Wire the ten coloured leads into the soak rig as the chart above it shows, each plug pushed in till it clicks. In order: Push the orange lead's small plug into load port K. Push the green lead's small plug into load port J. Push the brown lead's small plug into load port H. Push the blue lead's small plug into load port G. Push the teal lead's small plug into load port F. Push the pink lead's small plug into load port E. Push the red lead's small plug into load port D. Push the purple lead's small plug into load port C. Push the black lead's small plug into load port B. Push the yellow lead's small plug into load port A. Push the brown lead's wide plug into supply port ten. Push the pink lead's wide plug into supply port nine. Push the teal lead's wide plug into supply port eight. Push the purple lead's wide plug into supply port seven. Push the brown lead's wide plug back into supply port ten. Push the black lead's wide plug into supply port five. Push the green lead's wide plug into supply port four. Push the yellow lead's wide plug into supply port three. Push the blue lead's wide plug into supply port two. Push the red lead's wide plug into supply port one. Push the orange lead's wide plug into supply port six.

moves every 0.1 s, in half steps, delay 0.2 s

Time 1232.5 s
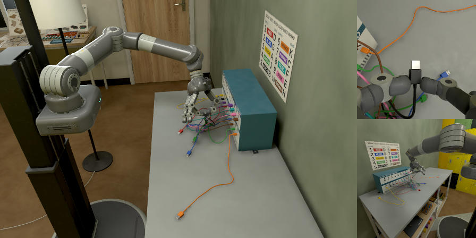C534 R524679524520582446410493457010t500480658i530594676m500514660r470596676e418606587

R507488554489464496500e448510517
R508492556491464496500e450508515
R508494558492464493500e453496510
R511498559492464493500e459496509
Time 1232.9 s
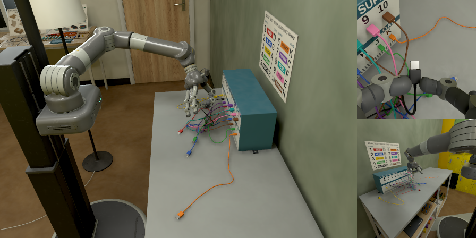C534 R526675537536577447425490435009t500481658i530594676m500514661r470595676e406607591

R513500563493464495500
R520506571493464495500
R525510577493464495500
R533514575493466495500
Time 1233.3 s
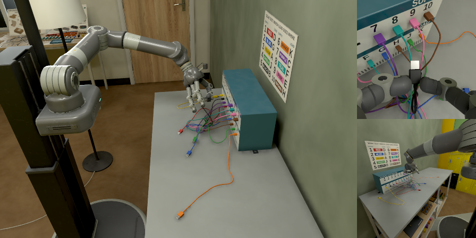C534 R529675551553572455445488417009t500481658i530594676m500514661r470595677e397606593

R538520570495468497500
R540524553494468499500
R539524539494468499500
R534522523496472499500
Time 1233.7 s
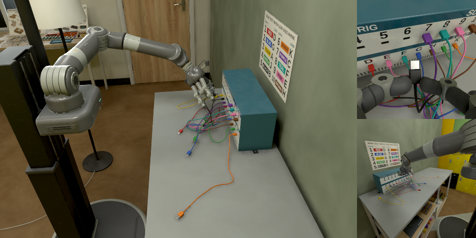C534 R537679567564569466468484407009t500481658i530594676m500514661r470595677e396607593

R528516514496478501500
R515508505498488500500
R504502501
hold
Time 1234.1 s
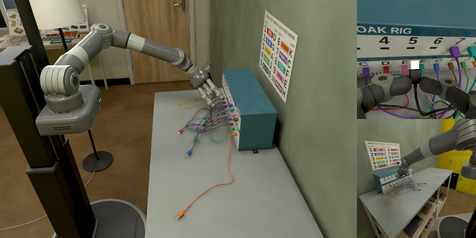C534 R544683572570567476486479403009t500481658i530594676m500514661r470595677e402603592

hold
hold
hold
R502500498
